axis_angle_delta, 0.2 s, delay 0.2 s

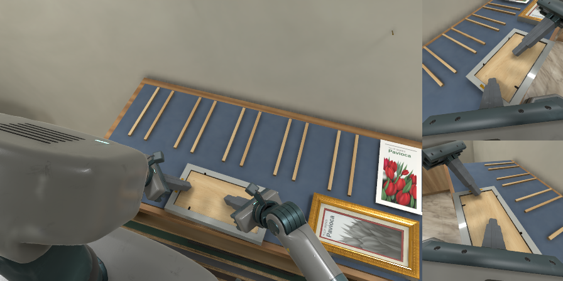R 512 -32 43, 39 63 -67, 85 -52 1, 0. L 513 107 45, 45 -47 -76, -72 -69 0, 0. Base. Camera -16 -174 1004, 59 22 -78, 34 -94 -1

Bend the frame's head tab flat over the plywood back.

right position: 0.0 -0.1 -1.0; rotation: -0.73 0.68 -0.01 1.3
left position: 3.6 -2.0 2.3; rotation: 0.36 0.93 -0.07 0.9; gripper: 0.0
base: 0.0 0.0 0.0
